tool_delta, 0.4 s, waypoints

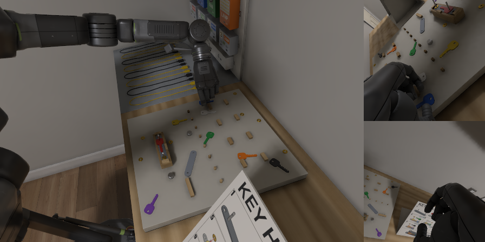R -175 -29 249, 0 100 0, 100 0 1, 11, tips 18 29 106, 17 65 108, 6 44 74, -10 40 66, -21 39 60. L 13 497 595, 0 100 0, -10 0 99, 14, tips 17 -26 106, 18 -68 108, 7 -43 74, -10 -40 66, -22 -40 59. Base. Camera 533, -8 70 71, 99 12 0

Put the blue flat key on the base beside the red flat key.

R500500500500500500501t500499500i500500500m500500501r500501500l501500500 L500499517500500500501t500500501i500500500m500500500r500500500l500500500 B500500500
